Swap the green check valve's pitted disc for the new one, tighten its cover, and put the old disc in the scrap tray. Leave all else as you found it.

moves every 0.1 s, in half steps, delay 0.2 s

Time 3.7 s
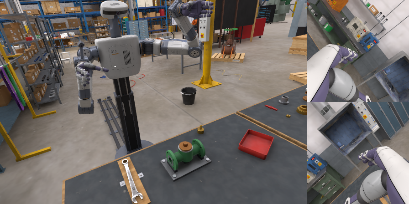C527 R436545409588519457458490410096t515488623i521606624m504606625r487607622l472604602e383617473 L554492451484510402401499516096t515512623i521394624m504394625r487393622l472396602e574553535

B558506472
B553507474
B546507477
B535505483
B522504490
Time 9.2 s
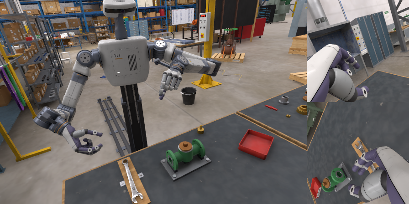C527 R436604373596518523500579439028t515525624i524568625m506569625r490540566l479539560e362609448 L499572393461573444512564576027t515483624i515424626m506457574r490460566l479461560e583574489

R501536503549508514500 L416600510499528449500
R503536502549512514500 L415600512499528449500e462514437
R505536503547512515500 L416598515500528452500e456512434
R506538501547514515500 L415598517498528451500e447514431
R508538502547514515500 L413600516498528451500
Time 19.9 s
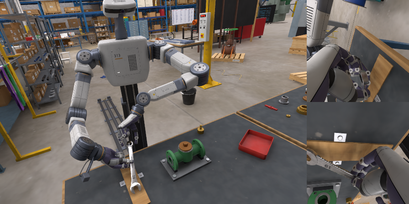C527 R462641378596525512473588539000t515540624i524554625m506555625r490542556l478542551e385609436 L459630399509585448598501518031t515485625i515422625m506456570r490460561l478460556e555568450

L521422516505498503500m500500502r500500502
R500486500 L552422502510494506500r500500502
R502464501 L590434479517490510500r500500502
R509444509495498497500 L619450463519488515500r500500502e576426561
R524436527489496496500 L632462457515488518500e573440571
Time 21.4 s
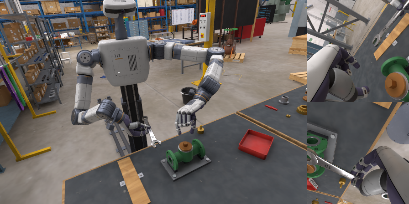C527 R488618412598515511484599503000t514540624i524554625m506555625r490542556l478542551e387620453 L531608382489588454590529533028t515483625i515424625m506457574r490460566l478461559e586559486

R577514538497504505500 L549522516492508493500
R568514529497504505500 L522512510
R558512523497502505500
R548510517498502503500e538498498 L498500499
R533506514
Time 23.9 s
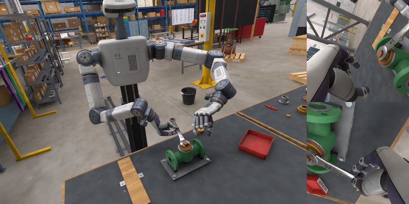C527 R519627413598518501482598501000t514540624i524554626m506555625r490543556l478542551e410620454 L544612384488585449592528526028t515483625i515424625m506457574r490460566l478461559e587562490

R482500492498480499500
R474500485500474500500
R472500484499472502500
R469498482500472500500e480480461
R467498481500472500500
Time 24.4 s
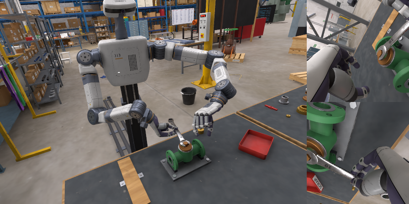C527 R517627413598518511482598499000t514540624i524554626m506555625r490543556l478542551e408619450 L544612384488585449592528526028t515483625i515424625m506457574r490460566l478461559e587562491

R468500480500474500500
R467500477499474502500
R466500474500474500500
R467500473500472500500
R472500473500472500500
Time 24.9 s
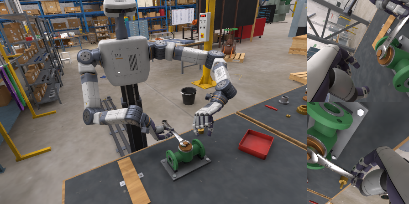C527 R511627410592518536483598494000t514540624i524554626m506555625r490543556l478542551e405613441 L544612384488585449592528526028t515483625i515424625m506457574r490460566l478461559e587562490

R475500475500474500500
R480500475498474499500
R483500477498474499500t507543473i493474485m499478485
R490498485500482500500
hold
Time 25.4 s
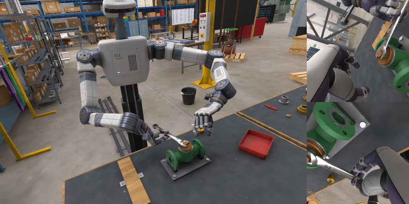C527 R505627405581518555485598490000t514540624i524554626m506555625r490543556l478542551e407607433 L544612384488585449592528526028t515483625i515424625m506457574r490460566l478461559e587562490

hold
hold
R494500503 L483502486509508496500t500495500i500505500
R484500507 L465504472518514489500
R476502510e471506502 L449496469527516485500t500495500i500505500
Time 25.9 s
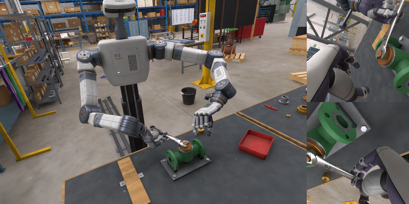C527 R504627404578518560485598490000t514540624i524554625m506555625r490543556l478542551e407606432 L544612384488586450593528526027t515482625i515424625m506457574r490460566l478461559e586562489

R473500512e463504500 L443486479530516483500t500499500i500501500
R468500516e455502498 L446482502532516484500t500492498i501509498m500500499r500500499
R466494520e456502501 L456486521533516486500t500497500i500503500m500499500r500499500
R468472516 L469498526531516490500t501490498i501510498m500500499r500500499l501500499
R469450510 L476508519529516493500t499502501i499498501m500500501r500500501l501500500
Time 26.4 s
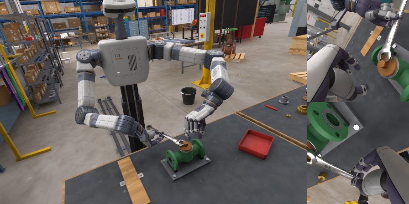C527 R498627406578518560485598490000t514540624i524554625m506555625r490543556l478542551e401607433 L533611380493595470598513518017t515476624i516431625m506457574r490460566l478461559e580557474

R455440495 L482520511526516494500
R436444480 L484524505522514494500t499504501
R420464467 L486532504519512495500
R416484458 L488540505514510496500
R420496458 L494542503508506498500e482512483
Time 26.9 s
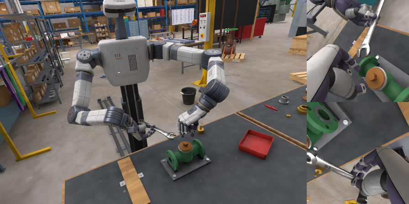C527 R486616406578518560485598490000t514540624i524554625m506554624r490543556l478542551e388605431 L527615385498600495600502505015t515474625i515432626m506456575r490460566l479461559e572555462

R433498460 L499540502
R443500466 L502534501
R453500474 L502530501
R472498484 L500516500
R490498494
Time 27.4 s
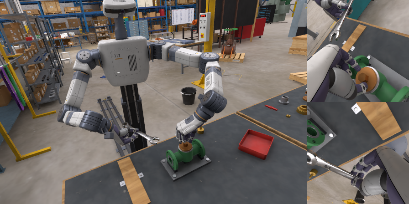C527 R468615397578518560485598490000t514540624i524554625m506554624r490543556l478542551e379602430 L526624386500600501600500502015t515474625i515432626m506456575r490460566l479461559e569559459

hold
hold
hold
L500500500
Lt500493500i500506500
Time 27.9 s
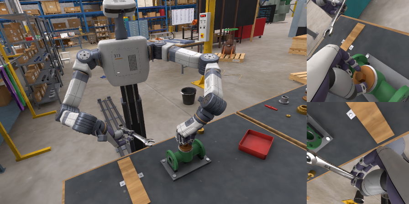C527 R465615395578518560485598490000t514540624i524554625m506554624r490543556l478542551e378601430 L526626386500600500600500502015t515474625i515432626m506456575r490460566l479461559e569559459

L501500498500498500500
L501500498498496499500t500494500i500506500
L500500500498496499500t500495500i501506500
L500500500500496500500t500496499i501505499r500500499
Rt507542473i493473484 L500502500500496500500t501489496i502511496m500500497r500500497l500500498
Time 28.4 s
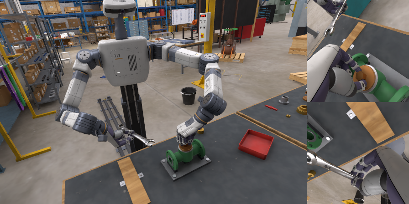C527 R465615396578518560485598490000t514540624i524554625m506554624r490543556l478542551e378601430 L526626386500600500600500504007t515469625i515437626m506456575r490460566l479461559e570559460

L500502500500496500500t502482493i503517493
L500500500500496500500t502481493i503518493m500500497r500500497l500500497
L500500500500488500500m500500497r500500497
L500500500500472500500m500500497r500500497l501499498
L500500500500448500500m500500497r500500497l501499498e532484536
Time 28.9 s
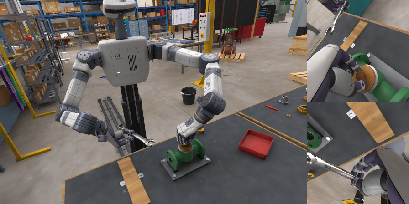C527 R465615395578518560485598490000t514540624i524554625m506554624r490543556l478542551e378601430 L526626386500600500600500509005t515467624i517439625m506456571r490460562l479461556e570559461

L500500500500424500500m500500497r500500497l500499498
L500500500500412500500e539454545
L500500500500420500500t505481494m500500497r500499497l500500498
L501500498500432500500
L501500498500438500500t507481494m500500497l500499498
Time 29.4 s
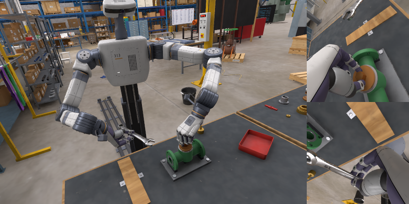C527 R465614396578518560485598490000t514540624i524554625m506554624r490543556l478542551e378601430 L526626386500600500581500558004t513467624i517439625m507456567r490460559l479459553e577555468

L502500501500440500500
Re501500498 L500500500500440500500m500499498r500499499e503484504
L500500500500440500500
L500500500500438500500
L500500500500430500500r499498499
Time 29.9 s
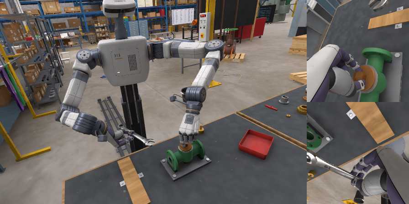C527 R465615395578518560485598490000t514540624i524554625m506554624r490543556l478542551e378601430 L526626386500600500537500593005t514467624i517439625m507455563r490458556l478458551e579546470

L500500500500414500500
L500500500500402500500e474526465
L501500498500392500500t507481494
L501500498500386500500e445522435
L500500500500382500500
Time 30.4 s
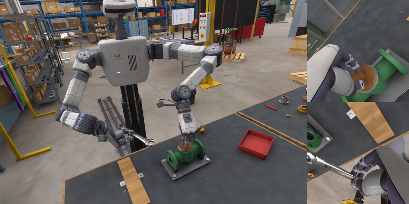C527 R466615396578518560485598490000t514540624i524554625m506554624r490543556l478542551e378601430 L526626386500600500465500594005t514467624i517439625m507455563r490457556l478458551e575552465

L498500499501382498500
L499500497501382498500e419528432
L501500498503384499500
L500500500503384499500e422518447
L500500500503390499500t507480493i501516494e428496453
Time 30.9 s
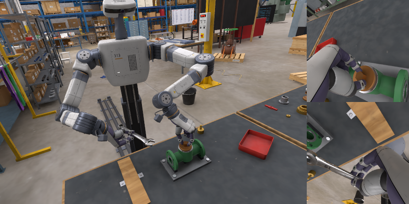C527 R465614396578518560485598490000t514540624i524554625m506554624r490543556l478542551e378601430 L526626386500600499402500521005t514468625i517439625m507455563r490457556l478458551e558559449

L500500500503410499500e440476460
L500500500500436500500e460474473
L500500500500466500500
L500500500502486501500
hold
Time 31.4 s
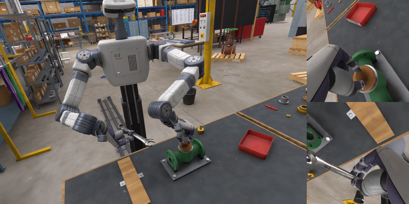C527 R465615396578518560485598490000t514540624i524554625m506554624r490543556l478542551e378601430 L525625386500600499410500456005t516467624i515439625m507455563r490457556l478458551e546556441

L501500498
Lt505483494i502515495
Lt502492498i501507498
L501500498500502500500t500501500i500499500
L501500498500516500500t500503500i500498500
L500500500500532500500t501504500i500496500
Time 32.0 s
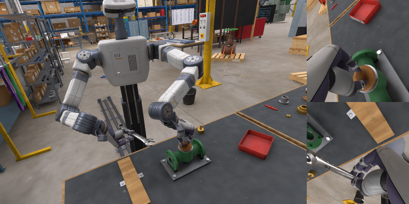C527 R465615396578518560485598490000t514540624i524554625m506554624r490543556l478542551e378601430 L525625386500600500410500455007t516468625i515438625m507455563r490457556l478458551e545556441

L502500501500562500500t501507500i500494500m500500502r500501502l500501501
L502500501500590500500t500505500i500496500m500501507r500502506l500501503e552470527
L501500503500608500500t499503500m500501508r500501504l500501503
L499500502499614502500m500501507r501503504l501501505e568460543
Re498500499 L499500502499616502500t499500500m500500505r500502504
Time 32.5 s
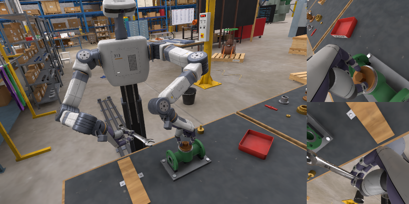C527 R465614395578518560485598490000t514540624i524554625m506554624r490543556l478542551e378601430 L526625386500600500401500512016t516475625i515432625m507456569r490459560l478459554e555551446

L500500500500616500500m500500502l500500503
L500500500500614500500m500500502r500500502l500500502
L499502502500614500500r500500502
Rt507542474e500500500 L500500500499612502500e554480562
L502502501501608503500r500499501
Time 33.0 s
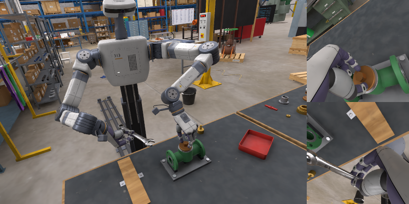C527 R465615396578518560485598490000t514540624i524554625m506554624r490543556l478542551e378601430 L525625386501600501457500590016t515475625i515432625m507457574r490461564l478460558e572544460

L500502500501594503500r500499501l501501501e520462530
L501500498499570502500
L499500497499552502500e495468497
L499502497500544500500
L500500500500542500500
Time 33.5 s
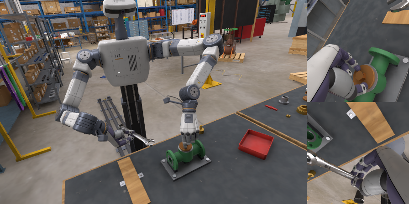C527 R465614396578518560485598490000t514540624i524553625m506554624r490543556l478542551e378601430 L526625386500600500527500596016t515475625i515432625m507457574r490460566l479461560e576536467

L503500499500542500500e500502500
L501500498500546500500e514542512
L498502499500548500500e520572518
Re500498500 L500500500500550500500e515578518
L502500501500550500500e506572510
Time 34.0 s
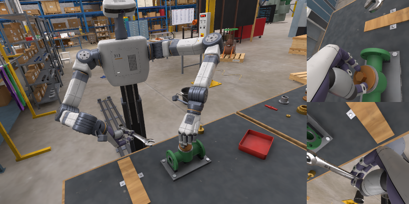C527 R465615395578518560485598490000t514540624i524553625m506554624r490543556l478542551e378601430 L525625386500600500561500579016t515475625i515432625m507457574r490460566l479461560e577541467

L500500500500562500500e494578499
L500500500500582500500
L499502502500600500500
L500502500499610502500
L498502499500614500500
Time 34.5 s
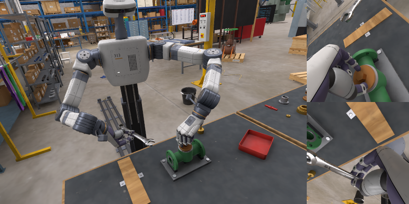C527 R466615396578518560485598490000t514540624i524553625m506554624r490543556l478542551e378601430 L526625386501600500596499529016t515475625i515432625m507457574r490460566l479461560e574557464

L499500502500616500500e406506411
L499500502501610498500
L500500500501590498500t499500500e413488435
L501500498501562498500
L503500499499532497500t498500500
